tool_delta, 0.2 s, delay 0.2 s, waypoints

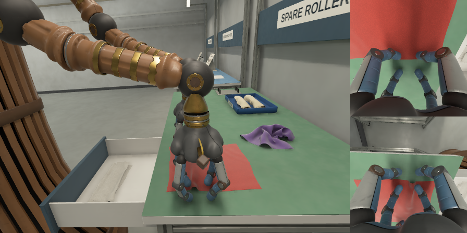R 38 346 386, -1 100 -5, -70 3 72, 56, tips 0 -38 179, 38 0 179, 1 38 179, -38 0 179. L 43 349 652, 0 100 5, -72 3 -69, 60, tips 0 40 177, 40 -1 177, 0 -39 177, -39 0 177. Base. Camera 1186, -2 34 94, 100 7 0

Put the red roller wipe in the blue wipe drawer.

R498502502501499501487t500508500i491500500m499495500r508500500 L502502502500500500498t500499501i498501500m500502500r502500500 B500501500
